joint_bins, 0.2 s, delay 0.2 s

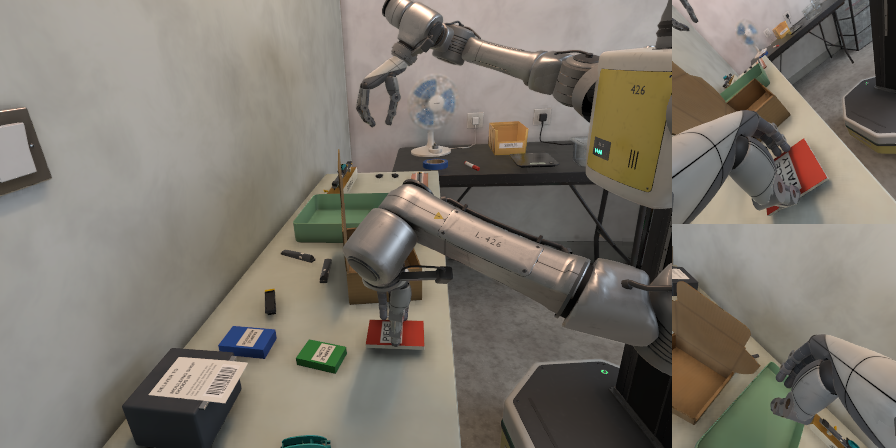R joints 93 71 -64 107 -101 82 -122, 597 -194 1105, 0 0 -100, 100 0 0, 24, tips 15 31 135, 25 71 135, 6 71 135, -11 72 131. L joints 43 50 -30 94 97 -87 -58, 616 250 818, 0 -1 -100, 16 99 -1, 52, tips 13 -16 134, 25 -83 136, 6 -86 136, -11 -79 131. Torso joints 642. Base. Camera 678 844 1257, 5 -93 -38, -100 -2 -9

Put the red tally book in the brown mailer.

128 128 128 128 128 128 128 58 128 128 128 128 128 128 128 128 128 128 128 128 137 123 126 138 125 130 151 93 128 128 128 128 128 128 128 128 128 128 128 128 128 128 128 128
